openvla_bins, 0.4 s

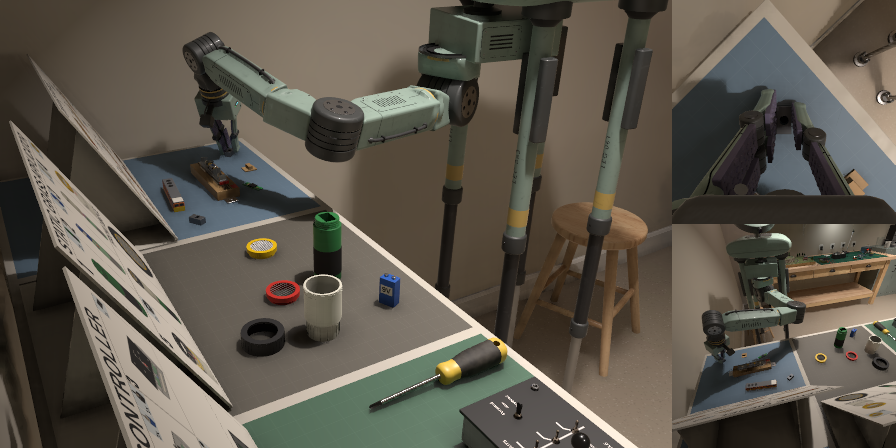R -248 -186 1529, 9 67 74, 97 11 -21, 14. Camera 1404, 0 -89 -45

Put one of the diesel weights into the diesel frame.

127 119 119 127 127 130 0
